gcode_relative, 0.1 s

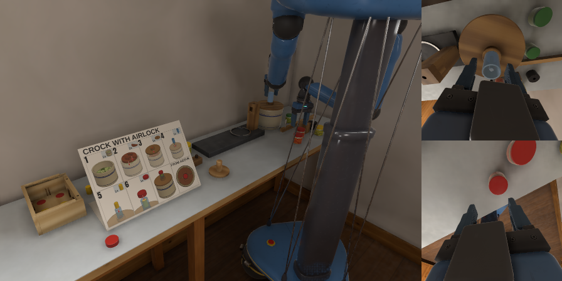R 315 -27 913, 0 0 -100, 17 -99 0, 67. L 608 40 996, 0 0 -100, 21 -98 0, 60. Base. Camera -969 665 1487, 88 -14 -45, -15 -99 1

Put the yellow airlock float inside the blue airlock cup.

T2 G91 G1 X4.5 Y0.3 Z15.6 A0.0 B0.0 C-1.5 S49.9
